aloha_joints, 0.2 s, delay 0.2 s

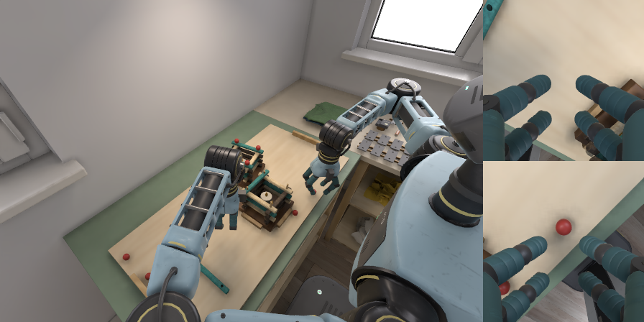R joints 100 62 -99 142 -88 86 39, 305 -170 72, 0 0 -100, -75 -66 0, 26, tips 19 -21 131, 19 21 131, -19 21 131, -19 -21 131. L joints 97 44 -89 110 -84 93 14, 437 137 117, 1 0 -100, 60 -80 1, 20, tips 19 18 131, 19 -18 131, -19 -19 131, -19 18 132. Torso joints 552. Base. Camera 174 390 681, 47 -56 -69, -77 -64 -1
[1.691, 0.765, -1.556, 1.924, -1.464, 1.623, 0.241, 0.18, 0.019, 0.018, 0.131, 0.019, -0.018, 0.131, -0.019, -0.019, 0.131, -0.019, 0.018, 0.132, 1.747, 1.080, -1.733, 2.485, -1.527, 1.500, 0.679, 0.23, 0.019, -0.021, 0.131, 0.019, 0.021, 0.131, -0.019, 0.021, 0.131, -0.019, -0.021, 0.131, 0.552, 0.000, 0.000, 0.000]

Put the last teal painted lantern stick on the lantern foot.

[1.632, 1.150, -1.623, 2.074, -1.548, 1.559, -0.611, 0.18, 0.019, 0.017, 0.131, 0.019, -0.018, 0.131, -0.019, -0.019, 0.131, -0.019, 0.019, 0.131, 1.748, 1.078, -1.732, 2.484, -1.525, 1.502, 0.679, 0.23, 0.019, -0.021, 0.131, 0.019, 0.021, 0.131, -0.019, 0.022, 0.131, -0.019, -0.021, 0.131, 0.551, 0.000, 0.000, 0.000]
